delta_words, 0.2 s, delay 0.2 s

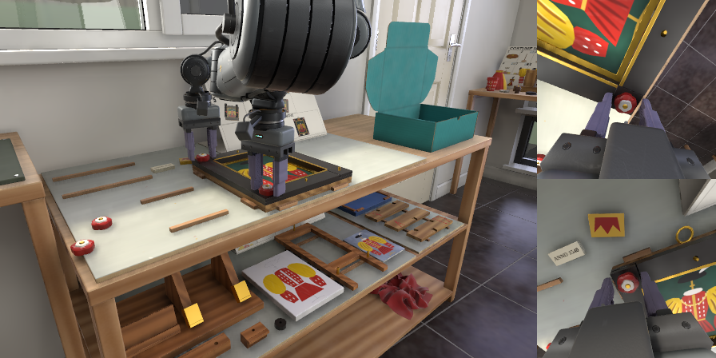R -175 269 876, -1 100 0, 89 1 46, 46. L -3 270 656, 0 100 0, 80 0 -60, 46. Base. Camera 326, 0 36 93, 100 1 0

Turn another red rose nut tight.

R right 0 ccw 48 L away 1 ccw 48 B500500500
